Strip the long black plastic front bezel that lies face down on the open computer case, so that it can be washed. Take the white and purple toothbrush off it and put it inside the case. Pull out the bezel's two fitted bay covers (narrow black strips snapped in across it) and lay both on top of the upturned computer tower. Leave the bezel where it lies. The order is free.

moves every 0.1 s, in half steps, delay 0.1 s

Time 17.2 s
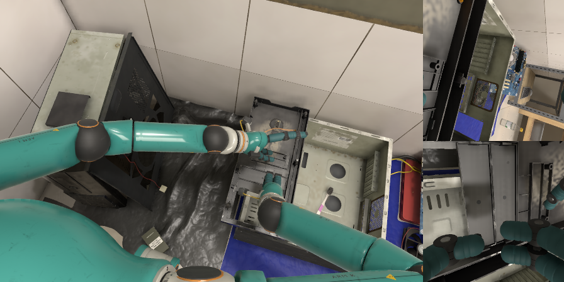C565 R538719310512588546522452585013t500484629i512514631m488515630e574621246 L550710343587547514546411508126t500575645i512426647m488426647e429659322

hold
hold
R496526501 L500504500
R494554501498500500500 L500510500
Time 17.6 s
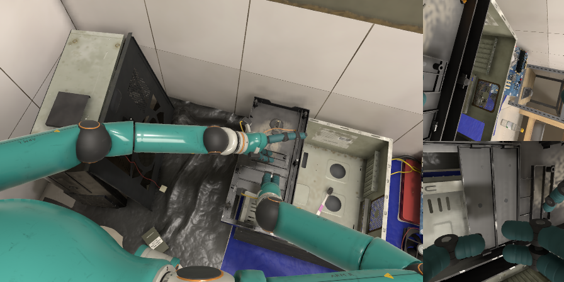C565 R538719310512588546522452585014t500484630i512515631m488515631e574621246 L550710343587547514546412508126t500575645i512426647m488426647e429659322

R496566499 L500516498
R498560499 L500516500
R498546499500502500500 L500512500
R498534499 L500508500
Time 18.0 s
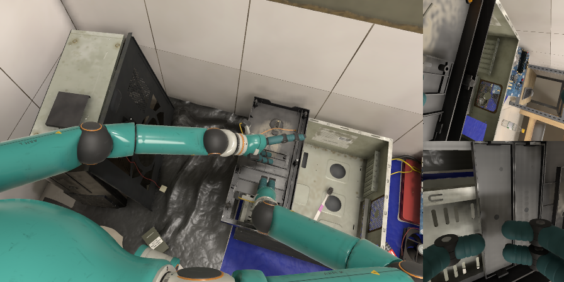C565 R537733310512588545522453586014t500484630i512515631m488515631e572634247 L550714343587547514546412508126t500575645i512426647m488426647e431659320

R500516500 L500504500
hold
R500500500
hold
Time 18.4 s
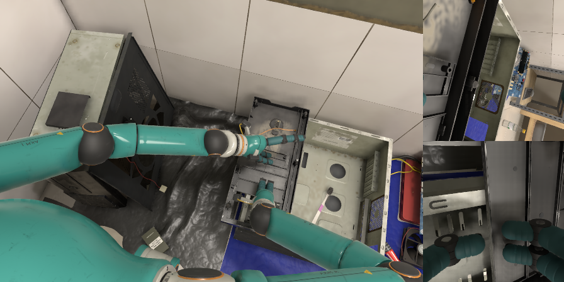C565 R537736310512588545523453585014t500484630i512515631m488515631e571636247 L550714343587547514546412508126t500575645i512426647m488426647e431659320

hold
R498502500
R498504500
R500506500
R500506500
R500506500
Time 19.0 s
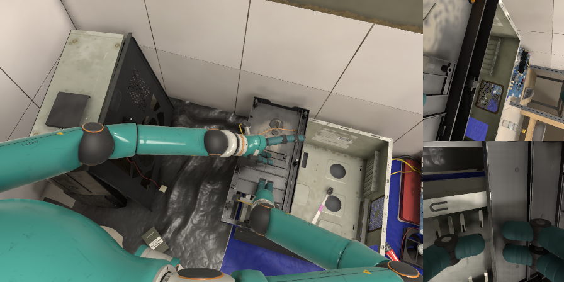C565 R536736310512588545523453585014t500484630i512515631m488515631e571637247 L550714343587547514546412508126t500575645i512426647m488426647e431659320

R502506500
R500500500
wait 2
Rm500499500
R502500500
hold
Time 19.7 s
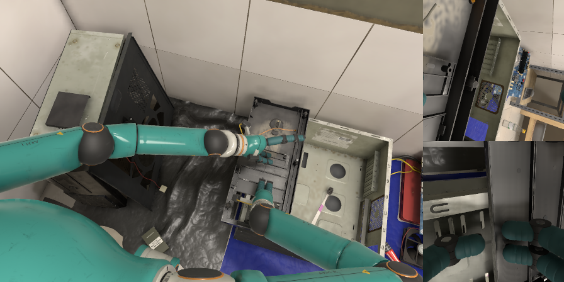C565 R536737310512588545523453585014t500484630i512515631m488515631e571637247 L550714343587547514546412508126t500575645i512426647m488426647e431659320

Rt500503500i500497500m500496500
R500500502t500505500i500495500m500495500 L500502500
R501500506500498502500i500495500m500495500
Rt500504500i500495500m500495500 L500502500
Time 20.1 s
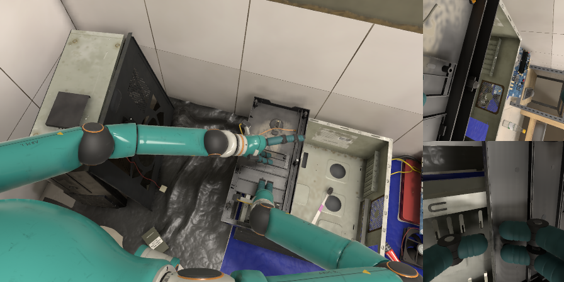C565 R537737311512588545523453585008t500487630i512512631m488512631e571637247 L550715343587547514546412508126t500575645i512426647m488426647e431659320

R500502502t500503500i500495500m500495500 L500504500
Rt500498500i500495500m500495500 L502504500
Ri500495500m500494500 L502504500
Rt500500499i500498499m500497499 L500504500
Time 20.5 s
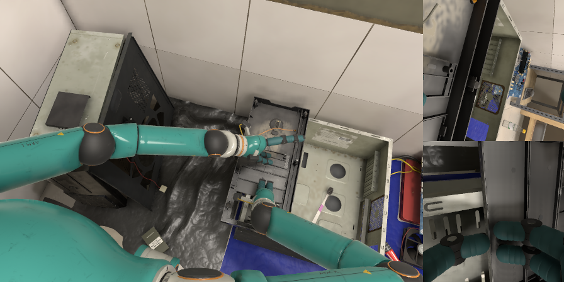C565 R537736311511588546522453585004t500487630i512508631m488509631e571636247 L550715343587547514546412508126t500575645i512426647m488426647e432658320

R500504498t500505497i500498498m500498498 L500504500
R500502498 L500504500
Rt500505498 L500506498
hold
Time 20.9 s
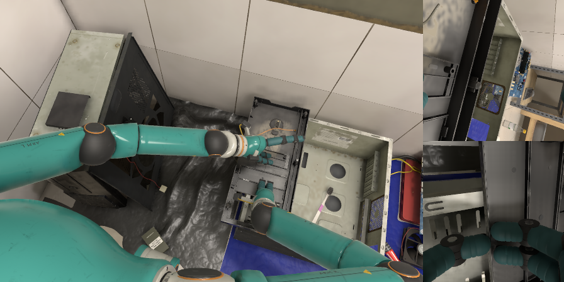C565 R537736311511588545522453586001t500489629i512506629m488507629e571636247 L550716343587547514546412508126t500575645i512427647m488427647e432658319

Lm500498499
Ri500498500m500499500 Lm500497499
Li500498499m500496498
hold
R500498502 Li500497499m500495498
R500496502 L500504500
R500492502m500499500 L500506500m500494498
R500490502t500504498i500498499 Li500497499
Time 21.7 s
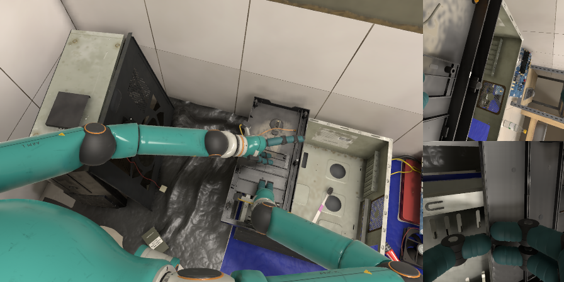C565 R537736311511588545522453586000t500489630i512506630m488506629e571636247 L550716343587547514546412508126t500575646i512427647m488428647e433658319

R498488500m500499500 L498508499
R498484500m500499500 L498510499m500493498
R500486500t500505497i500498500m500498500 Li500495498
R500488500 L498510500m500491497
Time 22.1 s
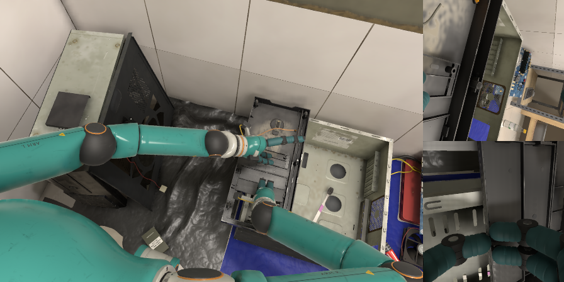C565 R537733311511588546522453585000t500489630i512505630m488506630e572634247 L550716343587547514546412507126t500575646i512428647m488429648e433657319

R500488500t500506497i500497499m500497499 L498510500m500491496
R500486500t500506496i500496498 Li500494498m500490496
R500484500 L498508500i500494497m500490495
R502482500t500507495m500496498 L496506501m500489495
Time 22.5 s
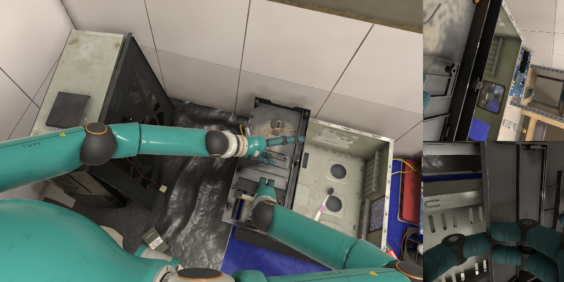C565 R537731311511588546522453585000t500489631i512505630m488506630e572632247 L550716343587547513546412508126t500575646i512428647m488429648e433657319

R502480500t500508495i500495498 L496504501i500494497m500489495
R500478500 L497502503m500489495
R500486500t500509494i500494497m500496498 L497502503m500490495
hold
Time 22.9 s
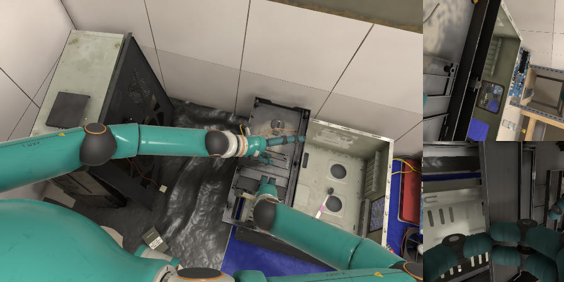C565 R537726311511588546522453585000t500490631i512505630m488505630e573628246 L550715343588546514546411508126t500575646i512424646m488425647e432658319

Rt500510493i500493496m500495497
Li500498500
Rt500510493m500494496 Li500499500
Rt500511493m500493496e499506494 Lm500493497
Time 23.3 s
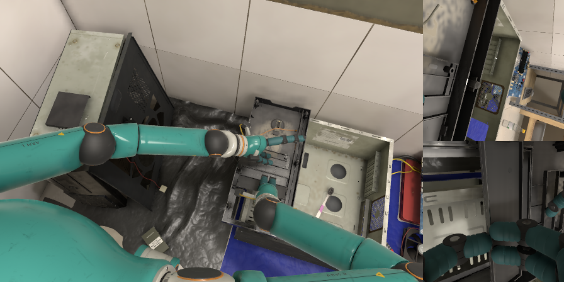C565 R537725311511588546522453585000t500490631i512505630m488505630e573628246 L550715343588546514546411508126t500575645i512424646m488424646e432658320

Rt500511492i500492495e499514480 Li500500499m500494497
Rt500509494i500493496m500494497e498522472 Li500500499
R502500500t500508494i500494496m500495497e495524470 Li500501500m500494497
Rt500507495i500495497e495524468 Li500502501m500494497
